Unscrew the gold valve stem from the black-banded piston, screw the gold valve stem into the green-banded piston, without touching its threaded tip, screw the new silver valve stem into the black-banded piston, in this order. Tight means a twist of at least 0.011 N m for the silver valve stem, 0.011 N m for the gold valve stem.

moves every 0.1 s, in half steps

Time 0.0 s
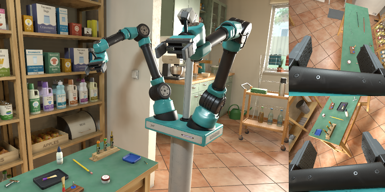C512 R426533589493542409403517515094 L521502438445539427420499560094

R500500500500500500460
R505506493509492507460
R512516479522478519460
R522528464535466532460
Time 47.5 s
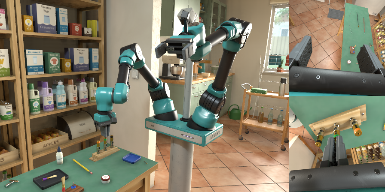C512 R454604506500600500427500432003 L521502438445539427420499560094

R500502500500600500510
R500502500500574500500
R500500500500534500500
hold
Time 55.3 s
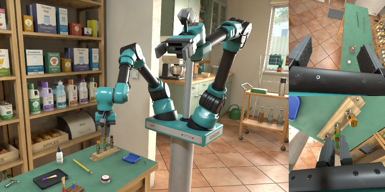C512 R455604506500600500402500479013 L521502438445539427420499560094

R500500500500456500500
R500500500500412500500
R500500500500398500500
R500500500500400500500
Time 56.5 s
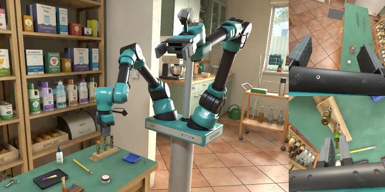C512 R455604506500600500565500424013 L521502438445539427420499560094

R500500500500398500500
R500500500500400500500
R500500500500398500500
R500500500500400500500
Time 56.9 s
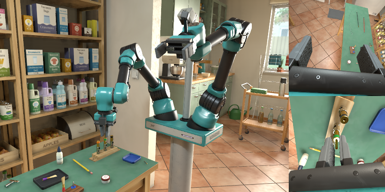C512 R455604506500600500600500491013 L521502438445539427420499560094

R500500500500398500500
R500500500500400500500
R500500500500398500500
R498500500500398500500
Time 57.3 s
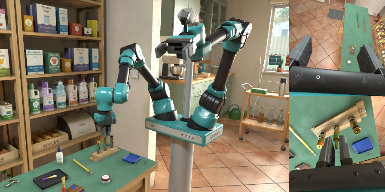C512 R455604506500600500577500564013 L521502438445539427420499560094

R498500500500398500500
R500500500500400500500
R500500500500398500500
R500500500500398500500
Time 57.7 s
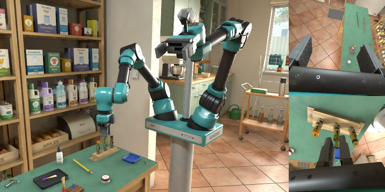C512 R454604506500600500511500599013 L521502438445539427420499560094

R500500500500398500500
R500500500500400500500
R500500500500398500500
R500500500500396500500
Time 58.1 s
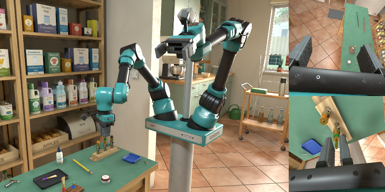C512 R454604506500600500437500578013 L521502438445539427420499560094

R500500500500400500500
R500500500500426500500
R500500500500466500500
hold
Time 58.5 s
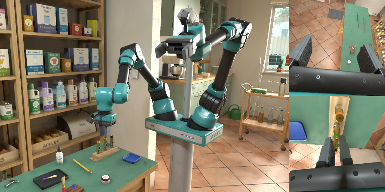C512 R454604506500600500406500535013 L521502438445539427420499560094

R500500500500500500486
hold
hold
hold
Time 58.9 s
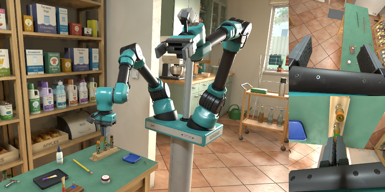C512 R455604506500600500406500535004 L521502438445539427420499560094

hold
R500500500500528500500
R500500500500570500500
R500500500500594500500
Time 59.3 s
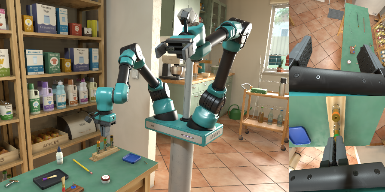C512 R455604506500600500418500557003 L521502438445539427420499560094

R500500500500602500500
R500500500500602500500
R500500500500600500500
R500500500500602500500
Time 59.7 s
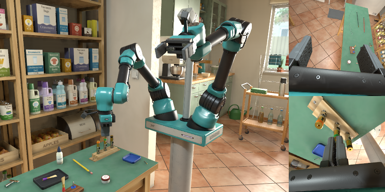C512 R455604506500600500482500598003 L521502438445539427420499560094

R498500500500600500500
R498500500502602500500
R500500500502602500500
R500500500500600502500
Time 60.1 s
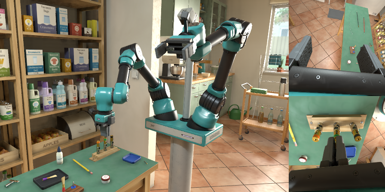C512 R455604506500600500556500583003 L521502438445539427420499560094

R500500500500600502500
R500500502500602500500
R500500502500604500500
R500500502500600500500
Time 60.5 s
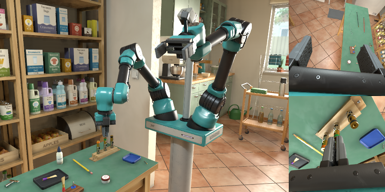C512 R455604506500600499598500520003 L521502438445539427420499560094

R500500502502600498500
R500500502502602498500
R500500502500602500500
R500500502500604500500
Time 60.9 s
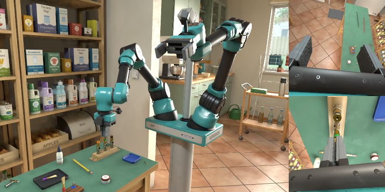C512 R454604506500600499585500447003 L521502438445539427420499560094

R500500500502602500500
R502500500502600500500
R502500500500600500500
R502500500498600500500
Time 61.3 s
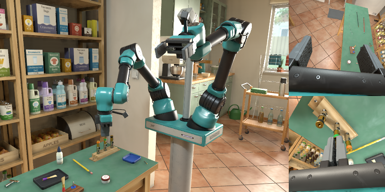C512 R454604506500600500523500403003 L521502438445539427420499560094

R500500500500602500500 L500500500
R500500500500602500500
R500500500500602500500
R502500500498600500500
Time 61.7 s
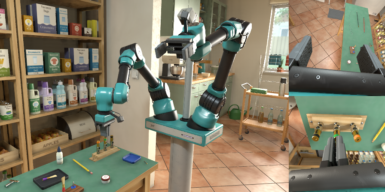C512 R454604506500600500447500415003 L521502438445539427420499560094

R500500500498600500500
R500498500500604500500
R500498500500590500510
R500498498500550500500
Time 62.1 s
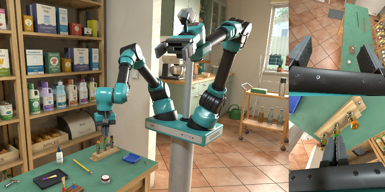C512 R454604506500600500404500472009 L521502438445539427420499560094

R500500500500516500500
hold
R500500500
hold
hold
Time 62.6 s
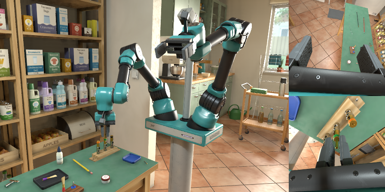C512 R454603506500600500402500479013 L521502438445539427420499560094

R500500500500456500500
R500500500500414500500
R500500500500400500500
R500500500500398500500
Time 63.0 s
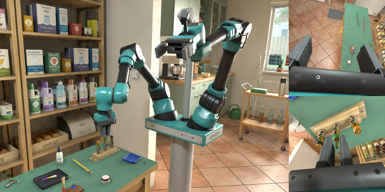C512 R454603506500600500426500433013 L521502438445539427420499560094

R500500500500398500500
R500500500500400500500
R500500500500400500500
R500500500500400500500
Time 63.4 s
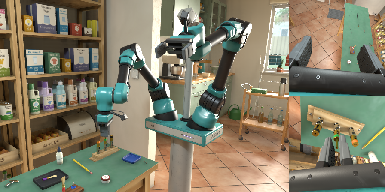C512 R454603506500600500494500400013 L521502438445539427420499560094

R500500500500400500500
R500500500500398500500
R500500500502396500500
R500500500502398500500
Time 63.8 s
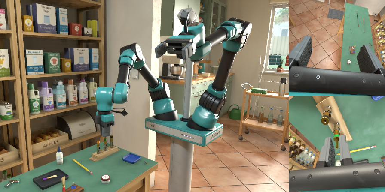C512 R454603506500600500565500424013 L521502438445539427420499560094

R500500500500398498500
R500500500500400498500
R500500500500400500500
R500500500500398500500
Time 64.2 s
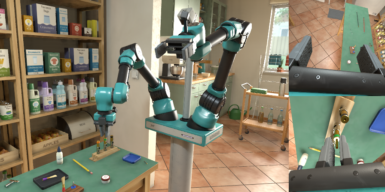C512 R455603506500600500600500492013 L521502438445539427420499560094

R500500500500400500500
R500500500500398500500
R500500500500398500500
R500500500500398500500
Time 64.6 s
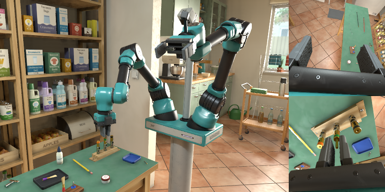C512 R454603506500600500577500564013 L521502438445539427420499560094

R500500500500400500500
R500500500500398500500
R500500500500398500500
R500500500500398500500
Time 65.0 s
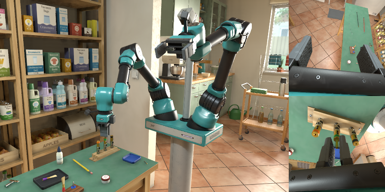C512 R454603506500600500510500599013 L521502438445539427420499560094

R500500500500398500500
R500500500500400500500
R500500500500398500500
R500500500500398500500
